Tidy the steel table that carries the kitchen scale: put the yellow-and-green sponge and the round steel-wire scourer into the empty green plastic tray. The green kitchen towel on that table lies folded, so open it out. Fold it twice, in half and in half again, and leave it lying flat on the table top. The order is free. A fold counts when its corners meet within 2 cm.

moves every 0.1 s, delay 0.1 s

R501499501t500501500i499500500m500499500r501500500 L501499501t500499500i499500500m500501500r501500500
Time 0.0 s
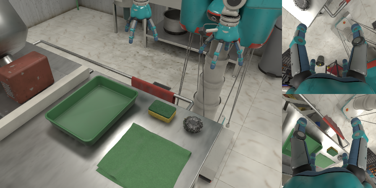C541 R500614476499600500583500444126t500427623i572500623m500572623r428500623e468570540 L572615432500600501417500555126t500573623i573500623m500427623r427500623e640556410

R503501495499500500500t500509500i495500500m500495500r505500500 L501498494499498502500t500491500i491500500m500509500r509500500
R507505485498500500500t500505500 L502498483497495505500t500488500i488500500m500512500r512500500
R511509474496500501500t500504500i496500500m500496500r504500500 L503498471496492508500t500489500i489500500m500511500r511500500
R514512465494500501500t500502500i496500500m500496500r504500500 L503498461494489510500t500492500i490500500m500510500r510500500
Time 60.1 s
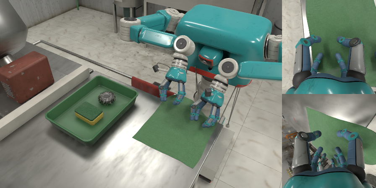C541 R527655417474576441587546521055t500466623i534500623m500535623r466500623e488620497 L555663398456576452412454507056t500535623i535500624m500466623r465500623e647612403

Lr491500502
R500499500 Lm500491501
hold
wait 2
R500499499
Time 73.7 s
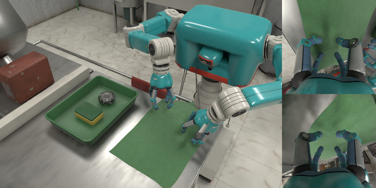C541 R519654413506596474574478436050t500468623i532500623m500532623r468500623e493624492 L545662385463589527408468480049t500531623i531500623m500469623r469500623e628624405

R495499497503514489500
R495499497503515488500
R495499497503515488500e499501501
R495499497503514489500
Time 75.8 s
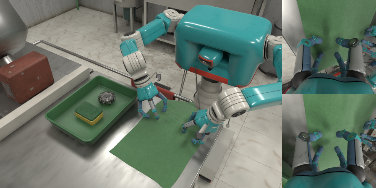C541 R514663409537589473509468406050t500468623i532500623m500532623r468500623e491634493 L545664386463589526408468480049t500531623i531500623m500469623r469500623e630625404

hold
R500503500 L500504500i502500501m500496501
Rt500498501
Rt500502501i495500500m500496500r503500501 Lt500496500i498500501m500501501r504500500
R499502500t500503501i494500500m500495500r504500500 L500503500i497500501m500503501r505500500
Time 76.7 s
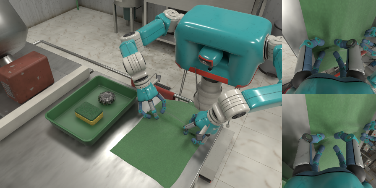C541 R513664410536589473509468406036t500476623i525500624m500526623r475500623e490635494 L546665386463589526408467480035t500526623i524500622m500477622r474500623e630625404

R498501501t500504500i494500500m500495500r504500500 L502502499t500496500i496500501m500503501r505500500
R499501502t500504501i494500500m500495500r504500501 L502502499t500496501i496500501m500503501r505500500
R499501502t500503501i494500500m500495500r504500501 L502502500t500496501i496500501m500503501r506500500
R499501501t500504501i494500500m500495500r504500501 L502502500t500495500i496500501m500503501r506500500
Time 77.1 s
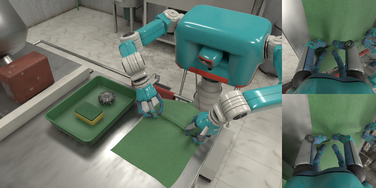C541 R512664410536589473509468406025t500482623i519500624m500520623r480500623e489636494 L547666385463589526408467480025t500521623i517500623m500483622r480500623e631626404

R499501501t500504500i494500499m500495500r505500500 L502502499t500494500i496500501m500503501r506500500
R499501502t500505500i494500499m500495500r505500500 L502502499t500494500i496500501m500504501r506500500
R499501502t500505500i494500500m500494500r505500500 L503502499t500494500i495500501m500504501r506500500
R498501501t500504500i495500500m500494500r504500500 Lt500494499i495500500m500504500r506500499
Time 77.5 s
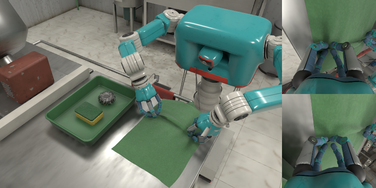C541 R512665411536589473509468406013t500488623i512500623m500515623r487500623e489636495 L547666385463589526408467480012t500514624i511500623m500488623r486500624e631626404

R498500501t500504501i495500500m500494500r504500501 L502502499t500494499i495500500m500504500r506500499
R499500502t500504500i494500499m500494499r504500500 L503502499t500494500i494500500m500505500r506500500
R499501502t500505500i494500499m500494499r505500500 L503503499i499500499m500505500r505500500
Rt500506499i493500501m500494499r506500499 Lt500495500m500507499r505500500
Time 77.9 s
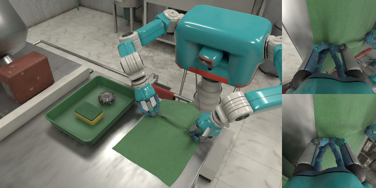C541 R511665411537589473509468406004t500492624i508500624m500509624r490500624e488636495 L548666384462589526408467480005t500508624i509500625m500490624r492500624e632626403

R499501501500500500500t500501499i493500501r507500499 L502504499t500493499m500503499r508500501
Ri491500500m500492502r502500499 Lt500493499r509500501
R500502500m500492501 Lt500492499r509500499
Rt500503498m500490498r505500497 Lt500489493i485500492m500516491r519500490
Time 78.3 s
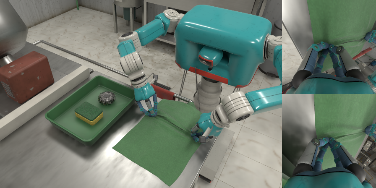C541 R511665411537589473509467406002t500491624i506500627m500507627r491500625e488636496 L548666384462589526408467480001t500505625i511500624m500491624r494500628e632626403

Rt500512494i481500489m500482486r517500491 Lt500480486i473500483m500528482r533500479
Rt500519488i469500477m500472475r528500481 Lt500474480i466500474m500536472r542500468
Rt500524483i462500467m500465465r534500473 Lr541500468
Ri462500468m500466468 Lr540500469
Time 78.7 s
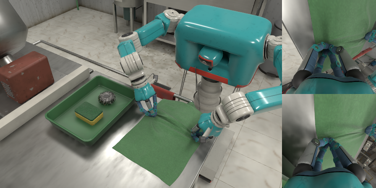C541 R511665411537589473509467406000t500493623i505500627m500506626r492500624e488637496 L548666384462589526408467480000t500505625i509500624m500492624r497500627e632626403

Ri463500469m500467470
hold
hold
Rm500467471
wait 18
R500489501499500501500 L501491500499500500500
R500477501498500502500 L501478500498500501500
R501464502497500502500t500521486i466500473m500470476r530500477 L501464500497500502500
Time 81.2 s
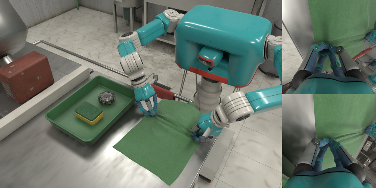C541 R511664411536589472509467406000t500493623i505500627m500505624r492500624e488636496 L548665384463589526408467480000t500505625i509500624m500492624r497500626e632625403

R501457503497500503500t500515491i475500483m500478485r522500486e501475501 L502457501496500503500
R501455502496500503500t500512494i479500488m500482489r518500490e502473500 L502455501496500503500r538500470
R500456501496500503500i479500487e504475500 L502456501496500503500
R500456501496500503500t500512493r518500489e506474498 L501456500496500503500
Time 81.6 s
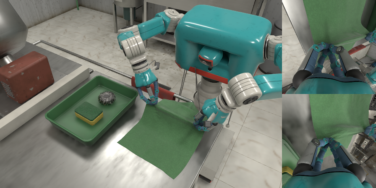C541 R511647412533589468510463408000t500493624i505500627m500505624r492500624e488627496 L548649384459589522409463482000t500506625i509500624m500492625r498500626e633617404

R500456500496500504500m500482488 L500456500495500503500
R498457497493500505500 L498457498493499504500
R496457494491499506500 L496457495491499506500t500473480
R492458490488499508500 L494459491489499508500
